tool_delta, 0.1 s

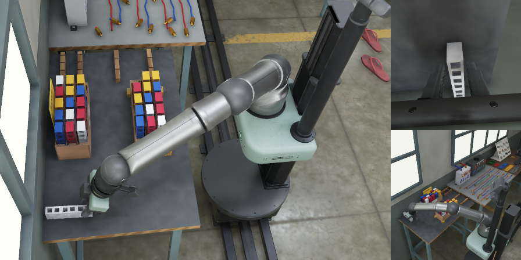R -198 1229 579, -42 91 -4, 11 0 -99, 31. Base. Camera 2093, 8 81 57, 100 -9 0

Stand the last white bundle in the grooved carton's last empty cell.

R507500515 B500500500
